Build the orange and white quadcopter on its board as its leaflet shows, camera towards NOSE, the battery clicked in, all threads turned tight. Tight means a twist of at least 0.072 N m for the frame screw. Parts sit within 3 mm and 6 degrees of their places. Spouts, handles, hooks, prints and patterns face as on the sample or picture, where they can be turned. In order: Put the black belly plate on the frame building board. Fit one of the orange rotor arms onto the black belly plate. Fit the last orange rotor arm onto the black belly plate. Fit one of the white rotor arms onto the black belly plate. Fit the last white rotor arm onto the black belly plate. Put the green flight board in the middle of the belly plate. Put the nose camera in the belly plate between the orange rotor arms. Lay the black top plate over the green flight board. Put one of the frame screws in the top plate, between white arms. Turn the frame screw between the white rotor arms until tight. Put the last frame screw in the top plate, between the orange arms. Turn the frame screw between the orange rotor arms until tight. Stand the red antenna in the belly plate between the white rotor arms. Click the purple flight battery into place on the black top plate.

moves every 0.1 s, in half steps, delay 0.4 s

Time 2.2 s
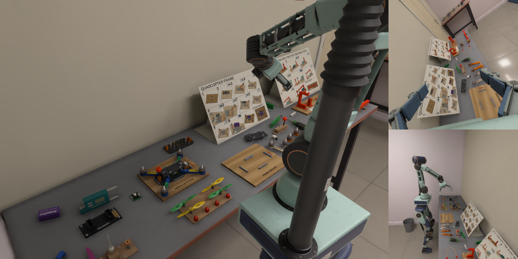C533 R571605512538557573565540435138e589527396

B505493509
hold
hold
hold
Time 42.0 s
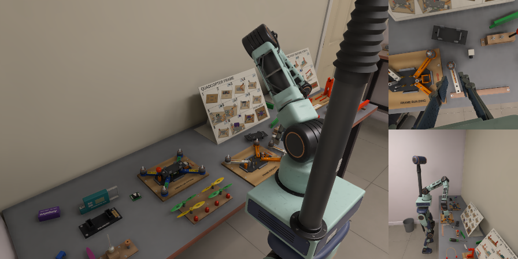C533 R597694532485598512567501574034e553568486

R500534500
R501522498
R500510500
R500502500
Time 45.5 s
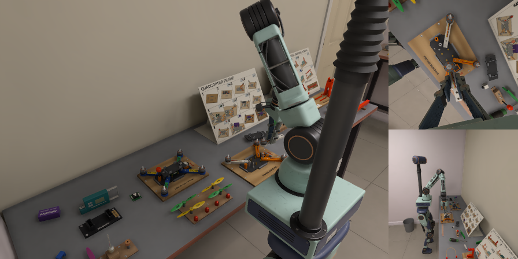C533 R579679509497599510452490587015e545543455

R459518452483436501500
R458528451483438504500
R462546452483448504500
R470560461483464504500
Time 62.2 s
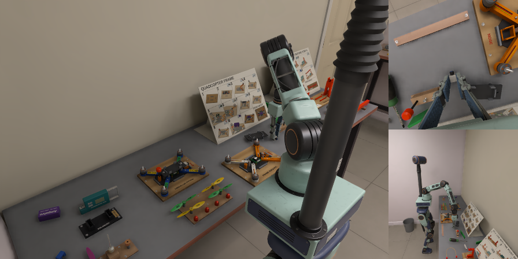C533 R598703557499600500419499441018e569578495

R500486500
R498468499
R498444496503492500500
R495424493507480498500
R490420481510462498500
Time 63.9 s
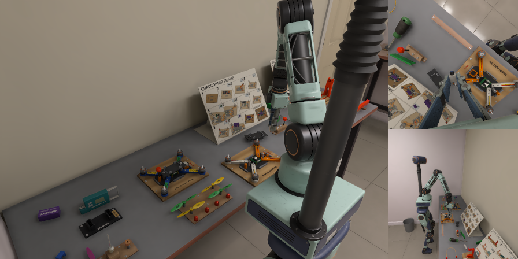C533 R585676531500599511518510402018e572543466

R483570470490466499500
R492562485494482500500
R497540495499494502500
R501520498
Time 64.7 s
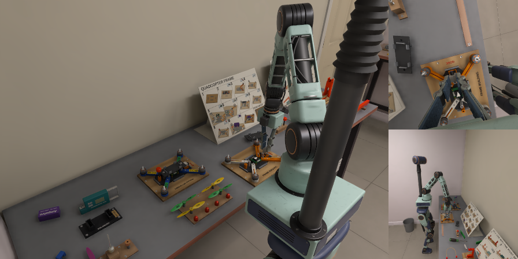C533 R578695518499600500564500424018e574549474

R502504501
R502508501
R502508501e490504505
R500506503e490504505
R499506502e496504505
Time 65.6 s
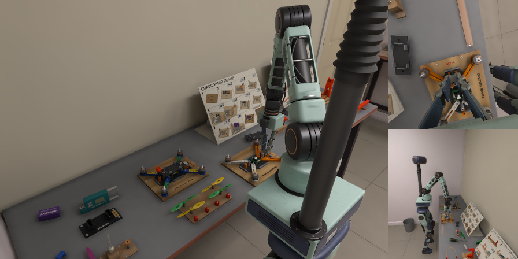C533 R578696518499600500564500423018e573550475

R498508499
R498506499
R500504500
R500502500500500500500
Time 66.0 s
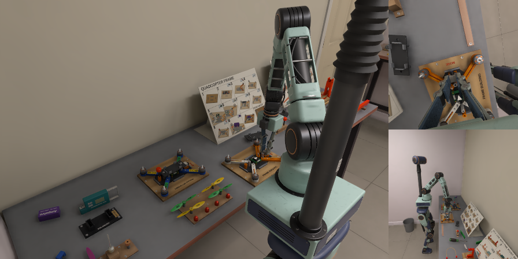C533 R578698518499600500564501423018e573551476

hold
hold
R500502500500500500510
R500502500500500500509
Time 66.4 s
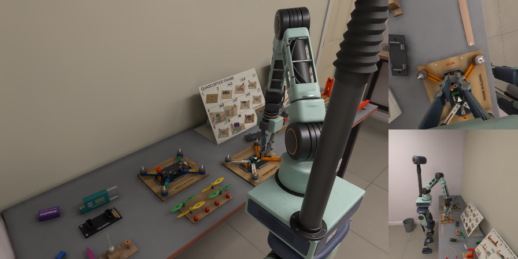C533 R578699518499600500564501423018e573552477

hold
hold
R500492500
R500478500
R500458503501500498537
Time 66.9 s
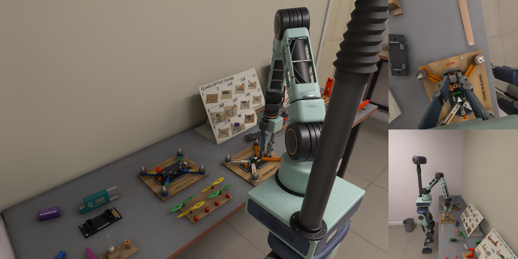C533 R578700518499600500564501423027e573552477

R499436507503502500500
R498428530508508499500
R497432563515514494500
R493448591516520493500
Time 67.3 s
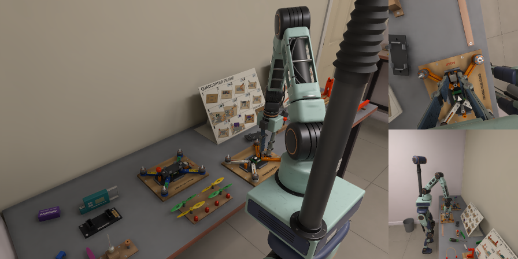C533 R578696518499600500564501423027e573549473

R492472606512524495500
R493496610505524494500
R493514610501524490500e448568564
R494532597498522487500
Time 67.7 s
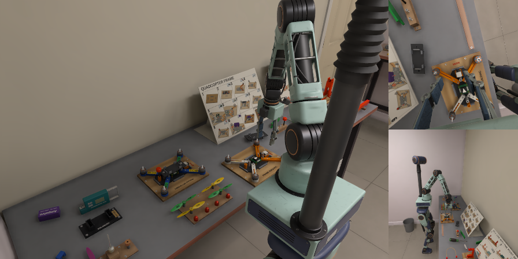C533 R577681528502600509558506419064e569544467

R495550571496516489500
R499554544496508492500
R502544520498504496500
R500528506
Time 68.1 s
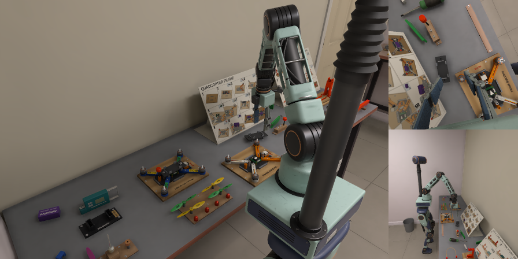C533 R575681551510599510542505410064e559558479

R501512498
hold
hold
hold
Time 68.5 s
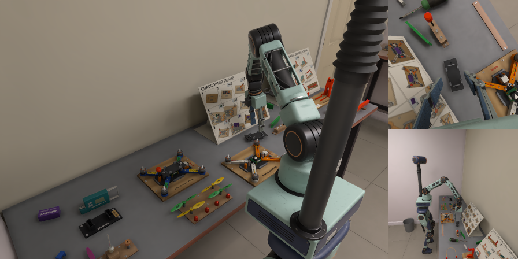C533 R575691559515599506537500407064e556568487

R500516500
R500534500
R500546500
R499544502
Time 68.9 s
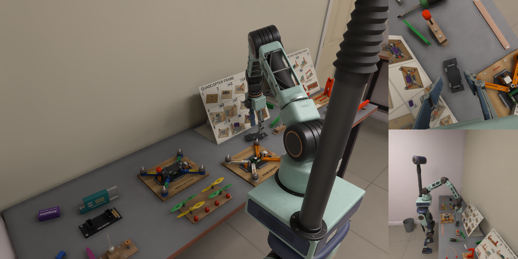C533 R575692559515599507537501407064e557568487

R498532499
R500520500
R500510500
hold
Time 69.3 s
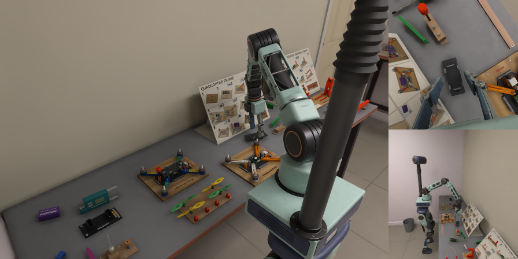C533 R575700559515599506537500407064e556573490

hold
R500500500500500500476
hold
hold
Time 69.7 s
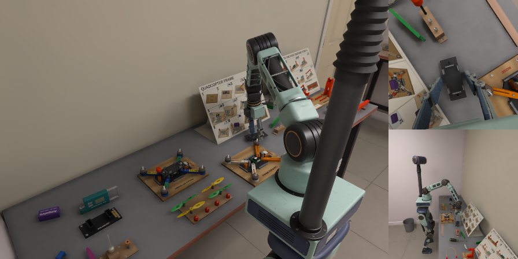C533 R575704559515599507537501407064e556575491

hold
hold
hold
hold
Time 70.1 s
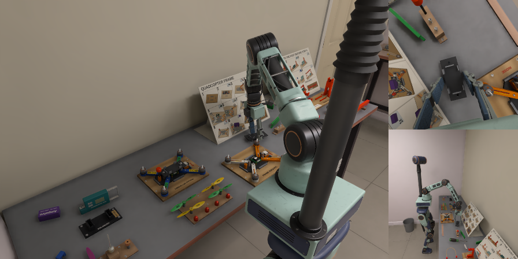C533 R575704559515599507537501407047e556575491

hold
R500486500
R500468500
R500444494503498503500
R496428483507494504500
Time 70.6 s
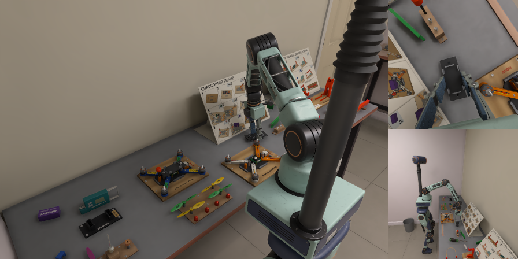C533 R575704559515599507537501407044e556575491

R491416461513490509500e512406437
R485420435517486511500e520396417
R483440412512482508500e524406413
R480464397506480502500
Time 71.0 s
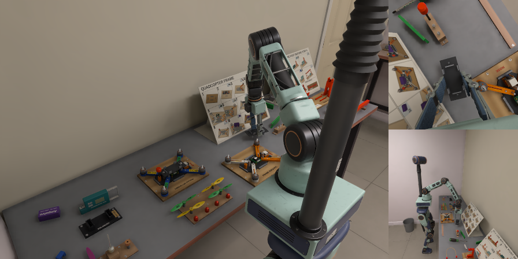C533 R574692558513599510539504408044e558565485

R475486390498480499500
R476500386491482495500
R478514387484484491500
R479528395481484489500
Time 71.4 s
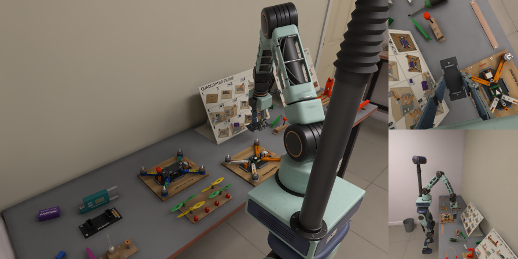C533 R571679540506597522550516415044e563545467

R483546415485488490500
R489558441492494491500
R495554469
R498538490
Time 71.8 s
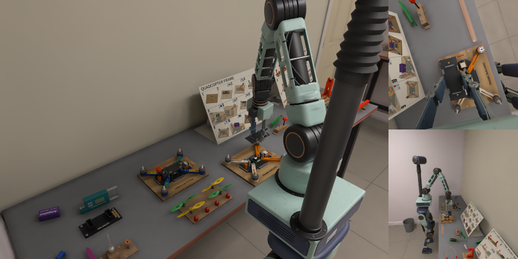C533 R567681515509599514562506422044e559539457

R500518497
R500506500
R500500500
hold
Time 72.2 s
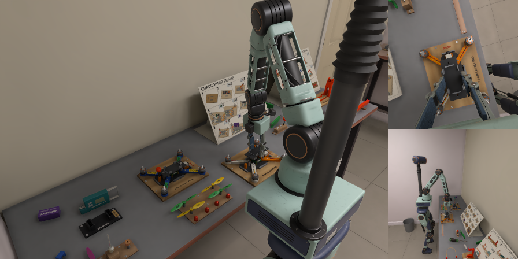C533 R565692506513599511564500423044e553544462

hold
R500504500
R499508502
R499508502
R500506500
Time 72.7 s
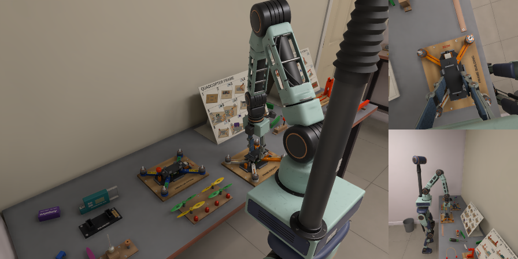C533 R565693506513599511564501423044e553544462

R500506500
R500508500
R500508500
R500508500
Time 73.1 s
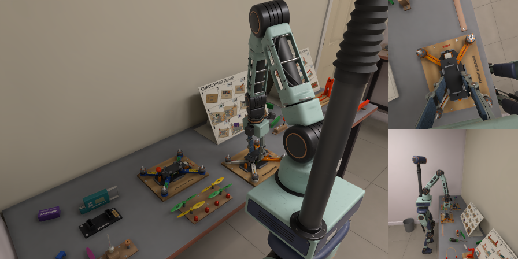C533 R565695507513599511564501423044e552545463

R500510500
R500510500
hold
hold
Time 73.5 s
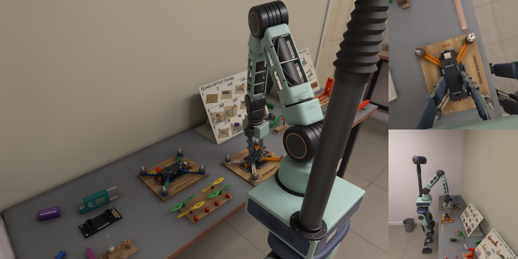C533 R565696507513599511564501423044e552547465

R500502500500500500511
hold
hold
hold
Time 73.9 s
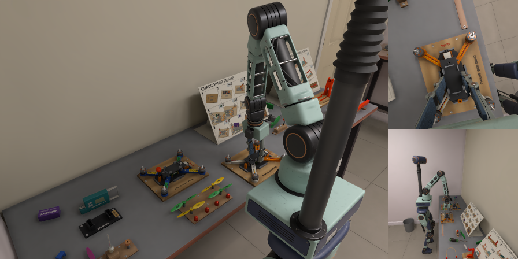C533 R565698507513599511564501423044e552547466

R500496500
R500484500
R502466501500502500466
R507444511500502503500
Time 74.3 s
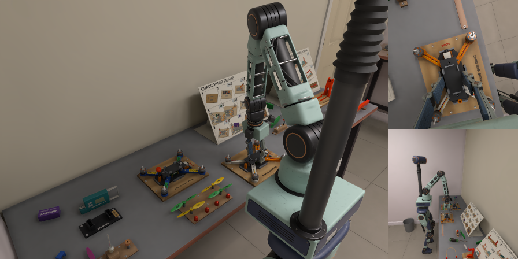C533 R565698507513599511564501423055e552548466

R515428526502502507500e542460457
R534436555510506513500
R549454581517512517500
R558472596523516517500
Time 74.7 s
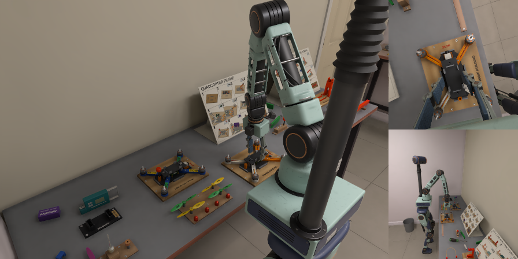C533 R566691508512599512563501423050e555543461

R561484601528518513500
R562494603522520508500
R562500600510522503500
R561502601500522503500
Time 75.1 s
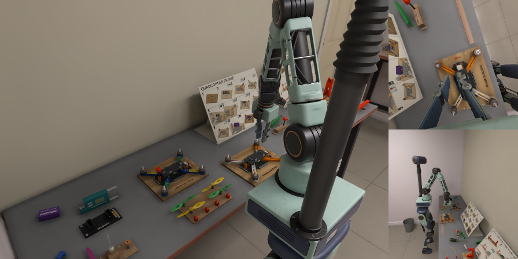C533 R575679524502597522556517419021e570539459

R561502599492522504500e503552565
R559506592481520504500
R551510585472516505500
R547516577472514505500
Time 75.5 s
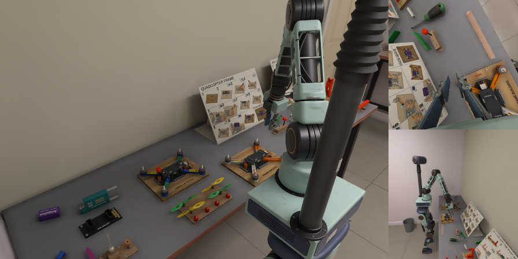C533 R588678547502595530541527413021e578545469

R544524569475510505500
R536530554481506504500
R520532532490502502500
R507524514497500500500
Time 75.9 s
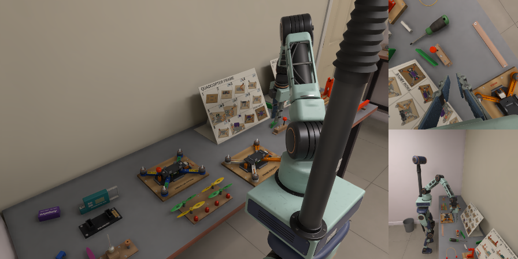C533 R600681566501599510528510405021e581564487

R500510506
hold
hold
hold
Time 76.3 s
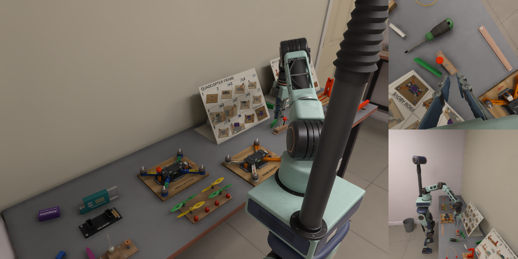C533 R605687573499600499526500403021e586581496

R500500500
R500502500
R500516500
R500532500
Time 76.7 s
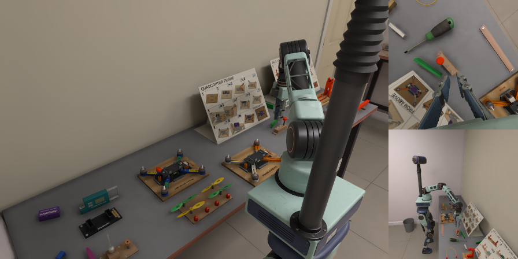C533 R605688574499600500526500403021e585581496

R500542500
R500542500
R500534500
R499522502
R500510500
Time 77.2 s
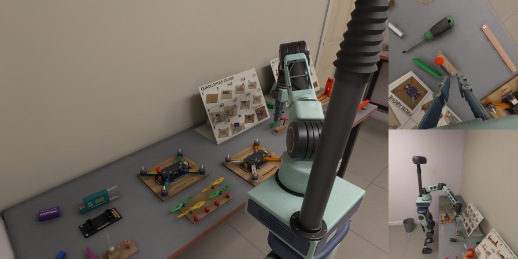C533 R605692574499600500526500403021e586585498

hold
R500500500
R500500500500500500485
hold
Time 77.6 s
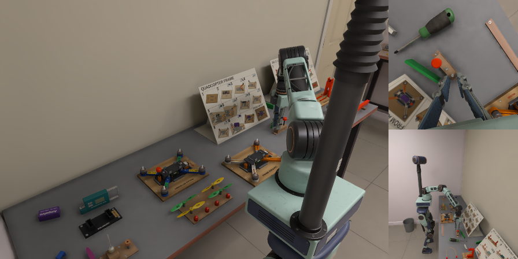C533 R605699574499600500526500403021e586588499

hold
hold
hold
hold
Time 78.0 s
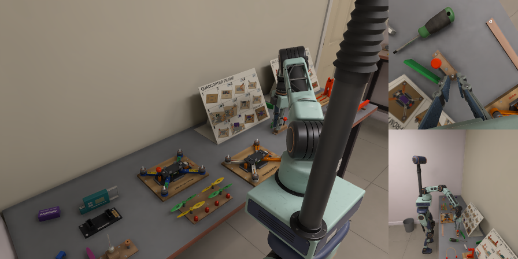C533 R605699574499600500526500403013e586588499

hold
hold
R499488502
R500474500
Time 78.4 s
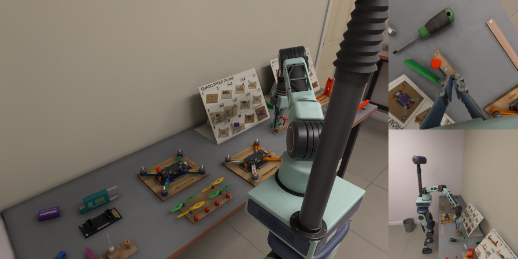C533 R605699574499600500526500403008e586588499

R498452496503500500500
R493434489507498498500
R478426473515496497500e471398454
R465432455524494497500e463378432
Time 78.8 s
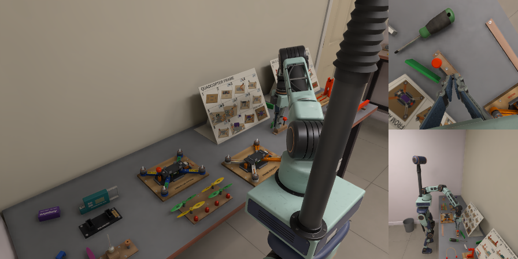C533 R605696574499600500526500403008e586586498

R456442437528490495500
R448462419528486495500
R437480407526484494500
R430492396517482496500
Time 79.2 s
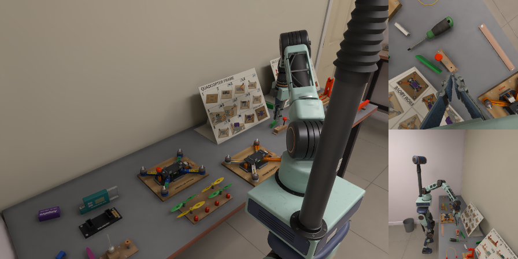C533 R600681568501599512528512405007e581565488

R427498394507480498500
R429502392498480499500
R430504394490480499500
R426506390474480499500
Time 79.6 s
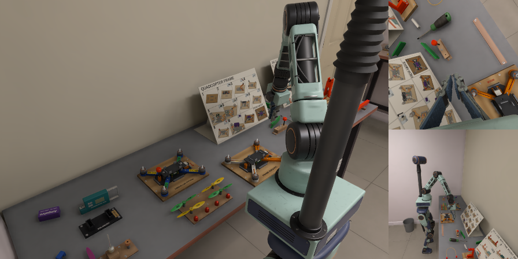C533 R587675549502595532540529413007e577544468

R427508394464480499500e458488475
R429516395462482499500e461496488
R434528399466486497500
R446546415476490498500
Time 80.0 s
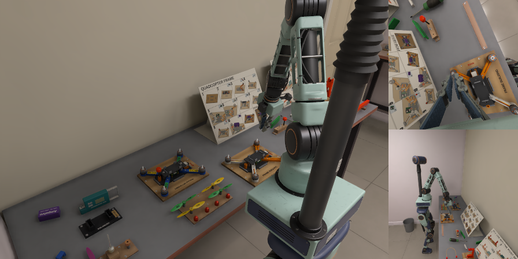C533 R572676524498597526554523419007e573536456

R461560438484494500500
R479556469
R493540489497498500500
R501520498
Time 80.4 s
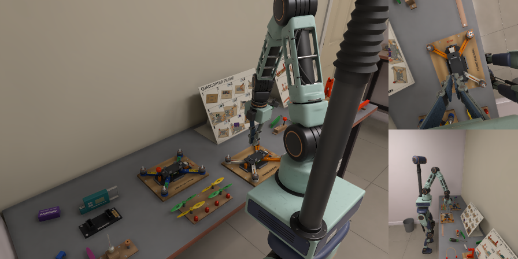C533 R558682502499600504563503422007e564537455

hold
hold
hold
hold
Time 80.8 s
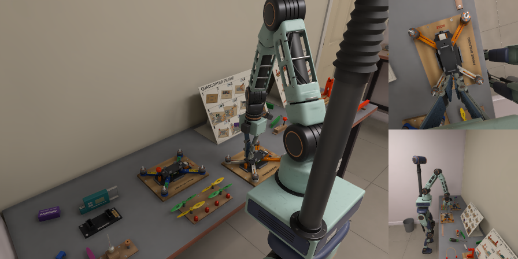C533 R556691498499600500564500423007e562541461

R497504500500500497500
R497508500
R500508500
R503506500
R500506500
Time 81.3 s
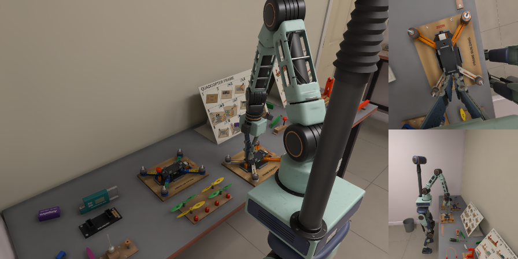C533 R556691498499600500564501423007e561542462

R498508499
R500510500
R500510500
R500508500
